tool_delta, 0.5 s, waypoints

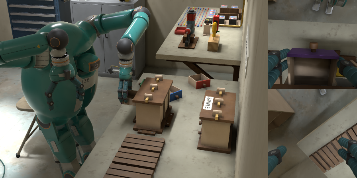R -260 601 1140, 1 100 0, 78 0 62, 98, tips 0 -58 146, 12 56 147, -12 57 147. L -49 743 1461, 0 100 0, 28 0 96, 82, tips 0 51 146, 12 -48 147, -12 -49 147. Base. Camera 885, -1 44 90, 100 2 0

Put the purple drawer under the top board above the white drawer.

R500500500500500500501t500500500i500500500m500500500 L478499503500494500485t500467495i500526497m500527497 B500500500
